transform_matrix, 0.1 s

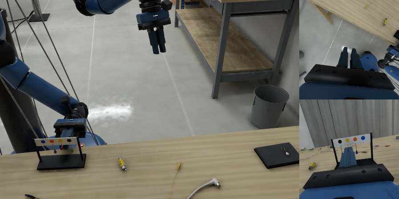R 337 -394 55, 22 -95 24, -97 -22 2, 1. L 574 -98 233, 24 -27 -94, -83 -55 -5, 13. Base. Camera 696 -939 644, -15 80 -59, 98 17 -1
right matrix: -0.033 -0.974 0.223 0.337 0.238 -0.224 -0.945 -0.394 0.971 0.022 0.239 0.055; gripper: 0.001
left matrix: 0.499 -0.834 0.235 0.574 -0.793 -0.549 -0.265 -0.098 0.350 -0.054 -0.935 0.233; gripper: 0.013
base: 0.000 0.000 0.000

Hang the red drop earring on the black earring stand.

right matrix: -0.033 -0.974 0.224 0.338 0.237 -0.226 -0.945 -0.395 0.971 0.022 0.239 0.055; gripper: 0.000
left matrix: 0.499 -0.834 0.236 0.574 -0.792 -0.549 -0.266 -0.098 0.352 -0.054 -0.935 0.233
